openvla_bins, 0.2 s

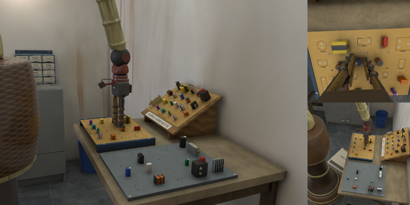R -147 82 1238, -3 97 23, 42 22 -88, 25. Camera 412, 4 -97 -23

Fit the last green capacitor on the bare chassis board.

128 122 127 128 128 128 48
